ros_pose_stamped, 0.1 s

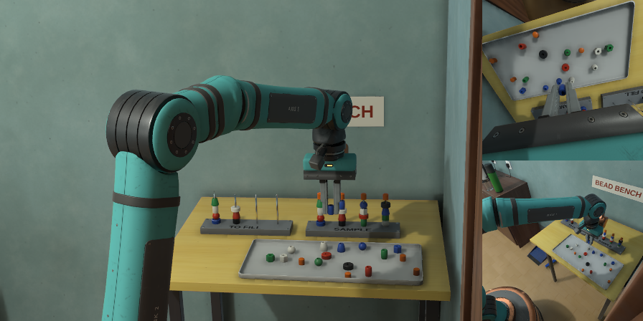R 560 -472 120, 0 0 -100, 32 95 0, 13. Camera -1025 -99 757, 95 -11 -30, -13 -99 -5
pose: {position: {x: 0.5596, y: -0.4719, z: 0.1201}, orientation: {x: -0.164, y: -0.986, z: 0.001, w: 0.002}}
gripper: {position: 0.0132}

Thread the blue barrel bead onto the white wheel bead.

pose: {position: {x: 0.6061, y: -0.4323, z: 0.1205}, orientation: {x: -0.164, y: -0.987, z: -0.001, w: 0.000}}
gripper: {position: 0.0098}
